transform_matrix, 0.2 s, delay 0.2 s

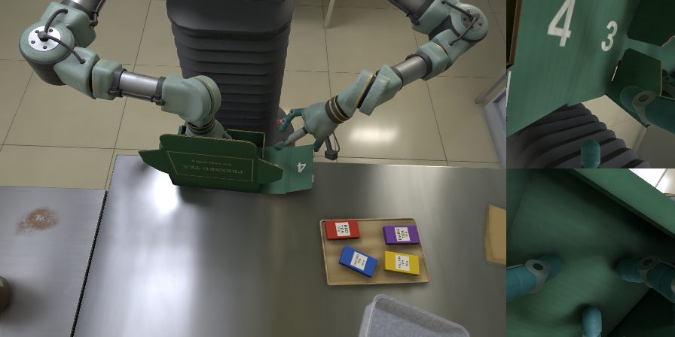R 452 -39 17, 0 1 -100, -100 5 0, 53, tips 0 -36 146, 28 18 145, -29 18 146. L 409 160 43, 5 -61 -79, 69 -55 47, 57, tips 0 37 147, 33 -19 147, -31 -18 147. Base. Camera 867 74 789, -45 0 -89, -4 100 2
right matrix: -0.054 -0.999 0.005 0.452 -0.998 0.055 0.007 -0.039 -0.008 -0.005 -1.000 0.017; gripper: 0.053; thumb: 0.000 -0.036 0.146; index: 0.028 0.018 0.145; middle: -0.029 0.018 0.146
left matrix: 0.721 0.691 0.048 0.409 0.568 -0.551 -0.611 0.160 -0.396 0.469 -0.790 0.043; gripper: 0.057; thumb: 0.000 0.037 0.147; index: 0.033 -0.019 0.147; middle: -0.031 -0.018 0.147
base: 0.000 0.000 0.000

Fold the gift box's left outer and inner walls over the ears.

right matrix: -0.053 -0.999 -0.001 0.451 -0.999 0.053 0.003 -0.040 -0.003 0.001 -1.000 0.007; gripper: 0.066; thumb: 0.000 -0.038 0.147; index: 0.037 0.019 0.149; middle: -0.040 0.020 0.149
left matrix: 0.702 0.707 0.081 0.411 0.693 -0.654 -0.303 0.121 -0.162 0.269 -0.950 0.077; gripper: 0.056; index: 0.030 -0.017 0.147
